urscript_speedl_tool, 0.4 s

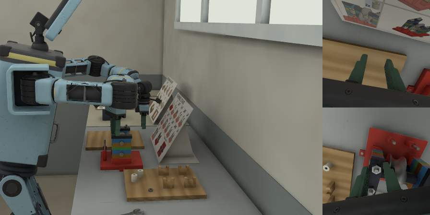R -191 485 1669, 0 100 -1, -56 1 83, 28. L -82 548 2023, 1 100 0, 14 0 -99, 35. Base. Camera 648, 1 22 98, 100 -3 0

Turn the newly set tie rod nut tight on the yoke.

speedl(in_tool([0.001, 0.001, 0.000, 0.01, -0.02, -1.44]), a=5) # right
rq_move(238) # right
speedl(in_tool([0.000, 0.000, 0.000, 0.00, 0.00, 0.00]), a=5) # left
rq_move(173) # left
set_base([0.000, 0.000, 0.000])
